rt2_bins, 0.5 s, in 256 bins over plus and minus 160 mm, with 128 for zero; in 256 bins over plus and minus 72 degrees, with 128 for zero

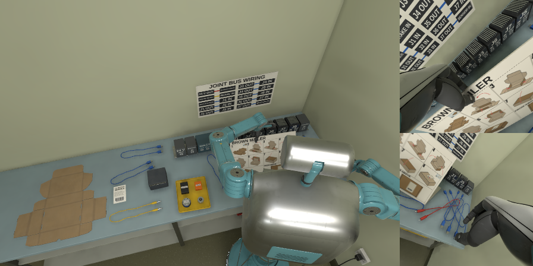R 367 -331 254, 0 4 -100, 99 15 0, 16, tips 15 25 125, 15 69 125, 6 43 75. L 524 138 246, -33 -13 -94, -87 -34 35, 0, tips 15 -37 123, 17 -48 125, 6 -44 66. Base. Camera -454 260 1492, 62 14 -78, 16 -99 -5

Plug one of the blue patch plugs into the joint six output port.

0 128 128 128 128 128 128 214 128 128 128 128 128 128 128 128 128 113 114 128 128 128 128 255 128 128 128 128 128 128 128 127 126 128 128 128
